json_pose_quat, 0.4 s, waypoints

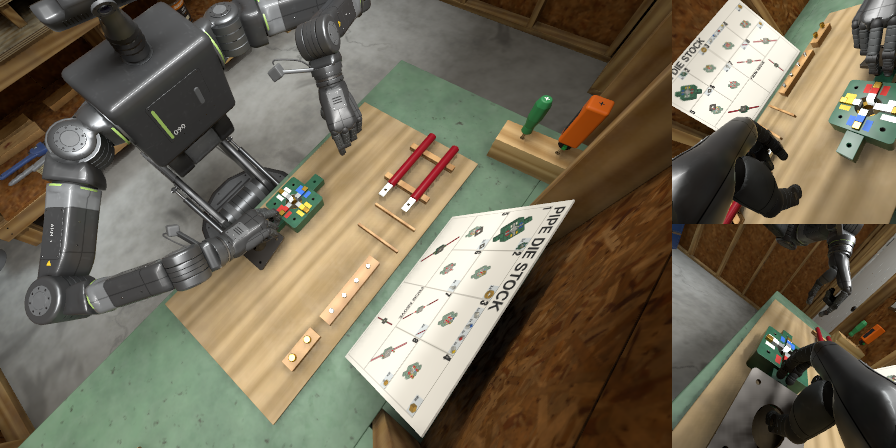R 440 -91 48, 0 32 -95, 1 95 32, 41, tips 15 19 124, 23 75 125, 6 75 125, -10 40 66, -21 39 59. L 463 171 130, 0 0 -100, -87 50 0, 21, tips 15 -22 124, 15 -72 126, 6 -43 74, -10 -40 66, -22 -39 60. Base. Camera 819 -164 742, -33 25 -91, 76 64 -10
{"right": {"position": [0.440, -0.091, 0.048], "rotation": [0.002, -0.003, -0.987, -0.163], "gripper": 0.041, "thumb": [0.015, 0.019, 0.124], "index": [0.023, 0.075, 0.125], "middle": [0.006, 0.075, 0.125], "ring": [-0.010, 0.040, 0.066], "little": [-0.021, 0.039, 0.059]}, "left": {"position": [0.463, 0.171, 0.130], "rotation": [0.002, 0.499, -0.866, 0.000], "gripper": 0.021, "thumb": [0.015, -0.022, 0.124], "index": [0.015, -0.072, 0.126], "middle": [0.006, -0.043, 0.074], "ring": [-0.010, -0.040, 0.066], "little": [-0.022, -0.039, 0.060]}, "base": [0.000, 0.000, 0.000]}

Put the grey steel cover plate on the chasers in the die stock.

{"right": {"position": [0.440, -0.091, 0.049], "gripper": 0.010, "thumb": [0.015, 0.028, 0.123], "index": [0.023, 0.067, 0.124], "middle": [0.006, 0.067, 0.124], "little": [-0.021, 0.040, 0.059]}, "left": {"index": [0.015, -0.071, 0.126], "middle": [0.006, -0.044, 0.074], "little": [-0.021, -0.039, 0.060]}}
